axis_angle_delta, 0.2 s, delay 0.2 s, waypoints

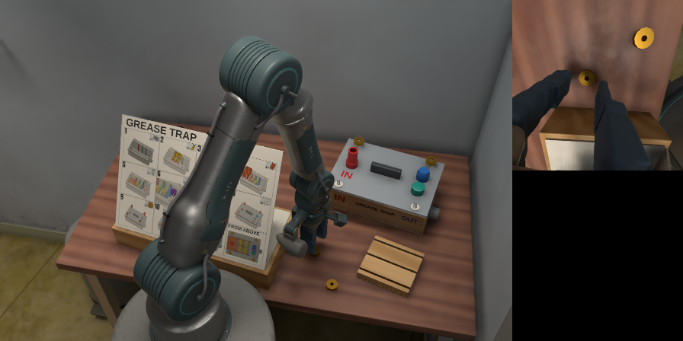R 227 -318 53, 0 0 -100, -70 71 0, 40. Base. Camera -573 -78 1197, 69 -10 -72, -20 -98 -6

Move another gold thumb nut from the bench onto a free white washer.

position: 0.1 -0.2 -1.1; rotation: 0.08 0.02 -1.00 0.2
base: 0.1 0.0 0.0
